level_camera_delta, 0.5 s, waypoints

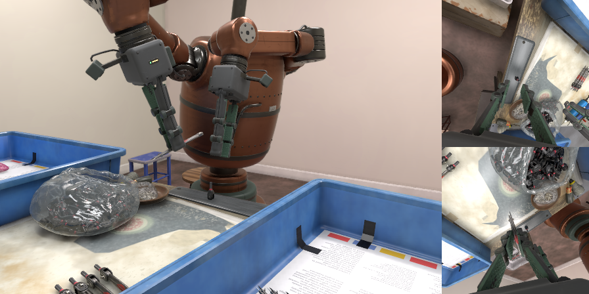R -90 124 636, 30 94 19, -54 1 84, 12. L 2 168 761, -14 96 -26, -45 -29 -84, 32. Camera 289, 0 21 98, 100 -1 0

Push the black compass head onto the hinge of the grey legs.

R499494505502501498488 L480586471498498501500
